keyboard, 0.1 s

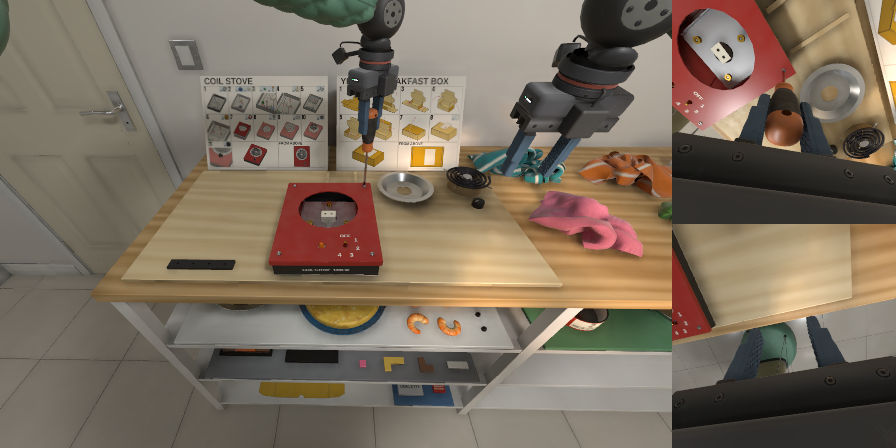R 303 212 378, 0 99 14, 100 0 -2, 50. L 76 239 618, -2 100 1, 72 0 70, 32. Base. Camera 477, 0 66 75, 100 0 0

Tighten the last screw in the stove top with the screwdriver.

L> e13 x9
